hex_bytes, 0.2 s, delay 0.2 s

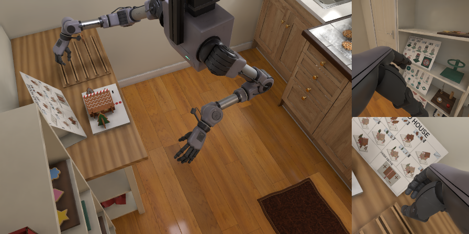R -666 1223 1296, -1 100 0, -64 0 -77, 23, tips 15 28 124, 22 66 125, 5 66 126, -11 40 66, -27 38 59. L 7 1181 671, -68 72 -11, 11 25 96, 96, tips 15 12 123, 26 -105 124, 5 -106 125, -16 -106 122, -40 -102 103. Base. Camera 1425, -1 81 58, 100 1 0

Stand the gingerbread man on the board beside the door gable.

800800800800800800C2980080080080080080080080080080080080080080080080080080080080080000080080080080080080080080080080080080080080080099B6476A5
